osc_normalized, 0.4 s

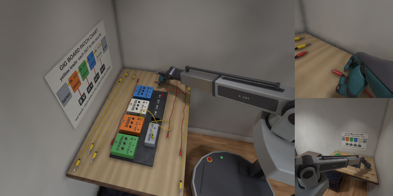R 736 -390 19, 38 8 -92, 22 -98 0, 8, tips 17 28 104, 18 67 105, 6 36 87, -8 31 79, -18 32 71. Base. Camera 468 597 902, 24 -65 -72, -94 -34 -1

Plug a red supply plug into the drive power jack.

[0.076, 0.015, -0.082, 0.000, 0.000, 0.000, 0.82, 0.000, 0.000, 0.000, 0.000, 0.000, 0.000, 0.000, 0.000, 0.000, 0.000, 0.000, 0.000, 0.000, 0.000, 0.000, 0.000, 0.000, 0.000]
